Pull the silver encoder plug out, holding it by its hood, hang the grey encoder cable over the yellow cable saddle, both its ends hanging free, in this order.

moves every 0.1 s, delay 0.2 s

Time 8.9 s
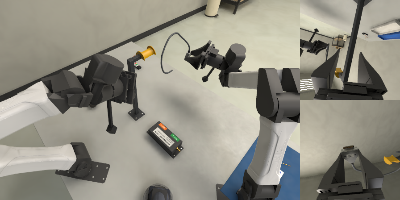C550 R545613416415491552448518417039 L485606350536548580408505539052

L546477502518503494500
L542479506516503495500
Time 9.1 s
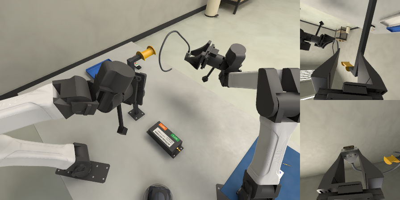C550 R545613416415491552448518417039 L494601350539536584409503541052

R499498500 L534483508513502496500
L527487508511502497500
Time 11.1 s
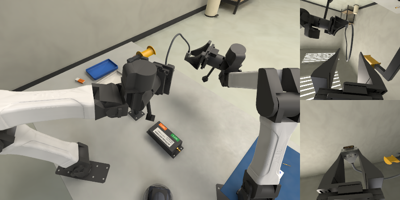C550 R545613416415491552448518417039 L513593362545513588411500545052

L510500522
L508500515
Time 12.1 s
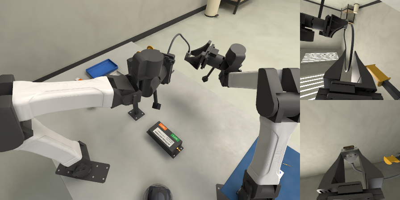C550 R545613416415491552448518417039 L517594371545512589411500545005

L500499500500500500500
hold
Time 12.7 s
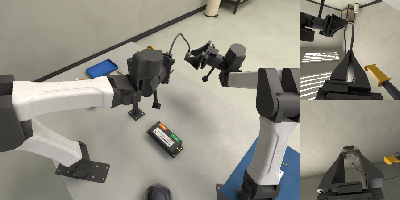C550 R543613415414492550449517416039 L517593371545511589411500545005

R458504493496491501500 L492501502500491500500
R450505492495490500500 L491501501499490500500
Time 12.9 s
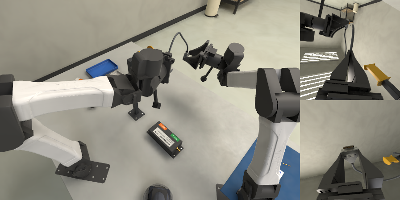C550 R539613415412492548452516414039 L517593372542511590409500542005

R448506492494489500500 L491501501499489500500
R447507492494489499500 L491501501499489500500
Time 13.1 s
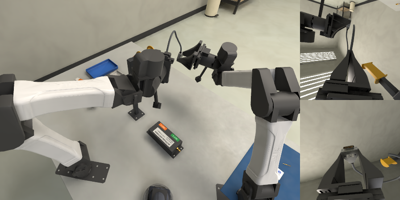C550 R530614413410493542457513411039 L515593372536511593407501536005

R447509491494488498500 L490502500499489500500
R448509489494488497500 L490501499500489500500
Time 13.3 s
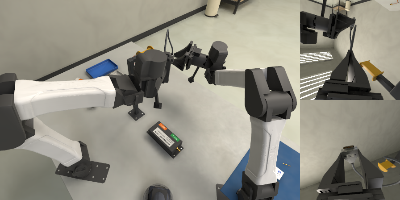C550 R520615412407495536464510407039 L513593372530512595405501530005

R449510487494488496500 L490502499500489500500
R450513485494488494500 L489503500499488500500
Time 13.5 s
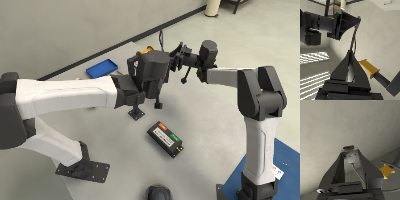C550 R511617410404499529471506404039 L512594372523512597403501523005

R453516483494489492500 L489505500499489500500
R457521479494489490500 L487508502500489500500
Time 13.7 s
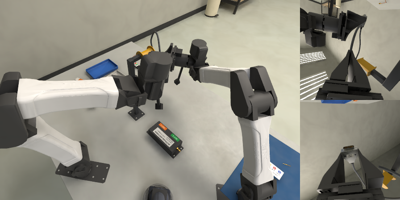C550 R501619407402503522478503402039 L510594372516512598401501516005

R462525477493490487500 L486512504500490500500
R473528479493492485500 L487518506500492500500
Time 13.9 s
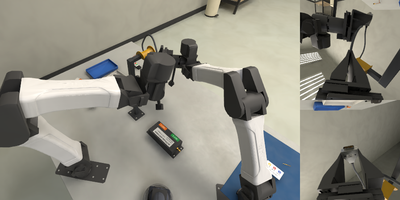C550 R493623404402510514485499401039 L507595372509512599400501509005

R485529482495494483500 L489521507500494499500
R495527485496496484500 L490524507
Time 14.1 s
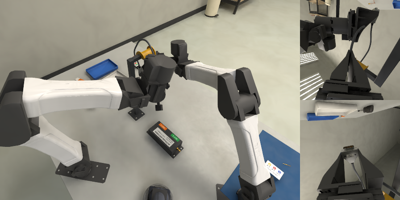C550 R487628400402520508491495401039 L505598373504513599400501504005

R501524489498498486500 L492524507
R504521494499500488500 L494524506500499500500
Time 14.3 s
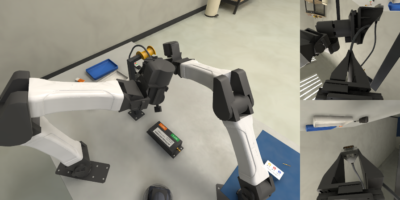C550 R486634397405531504493493400039 L503602375501512599400502501005

R505518497499500490500 L495523504
R505515499499500493500 L496521502
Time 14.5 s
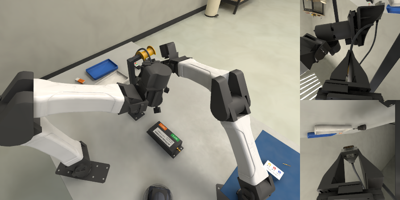C550 R486637395408538503494494400039 L502605376500511599400504500005

R504513499498501494500 L496522500
hold
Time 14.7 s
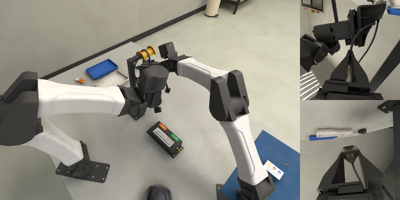C550 R487638395409541503495494400039 L502606377500508600400509499005

R504511499
L496522497
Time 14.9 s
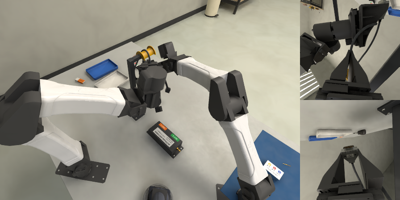C550 R487638395409542502495495400039 L502606377500507600401511499005

hold
hold
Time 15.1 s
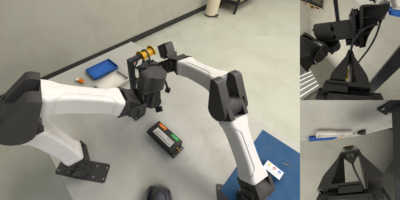C550 R487639395409542502495494400039 L502606378500507600401512499005

R505511497 L497519495494504512500
R507512494 L499516492494506512500
R509511489499502497500 L503510488495511512500
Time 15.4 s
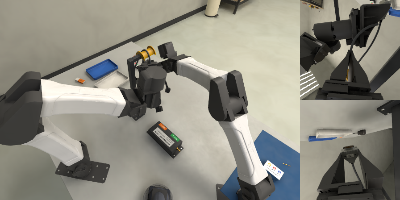C550 R487639395409542502495494400039 L502606377500507600401512499005

R511511485 L507504486495514511500
R512511483499502497500 L510499485496516509500
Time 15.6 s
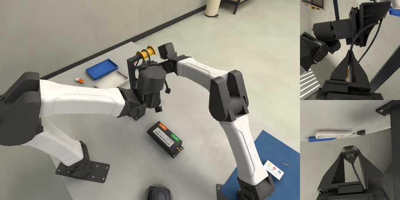C550 R487639393409541502495494400039 L503605376503508600400509502005

R512510483499501497500 L511494485497516506500
R511509486499501498500 L511492486499515504500
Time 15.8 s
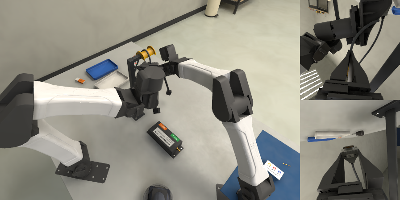C550 R489640390409541502495495400039 L504605374512509599401505511005

R509508488499501498527 L509493489499512503540
R506507492 L507496492499508502540
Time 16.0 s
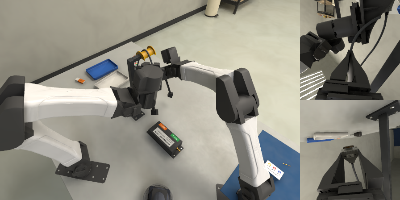C550 R491641387409541502496495400039 L506602371522511597402503522005

L505499496499505502540
L502499498500502501530
